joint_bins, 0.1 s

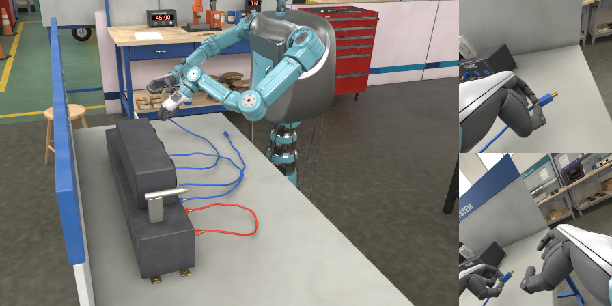R joints 47 56 -66 105 -7 -9 148, 545 -141 116, 23 92 -31, 97 -24 0, 25, tips 16 19 106, 16 74 107, 7 44 74. L joints 53 9 -61 91 8 -88 100, 561 4 49, 20 -34 -92, -84 -54 2, 0, tips 18 -34 106, 19 -54 108, 7 -44 68. Torso joints 327. Base. Camera 910 1631 710, -33 -84 -44, -93 36 2

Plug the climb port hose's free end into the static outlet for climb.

129 128 128 128 128 128 128 67 128 128 128 128 128 128 128 128 128 126 136 133 135 127 120 134 0 128 128 128 128 129 127 128 128 127 127 128 128 128
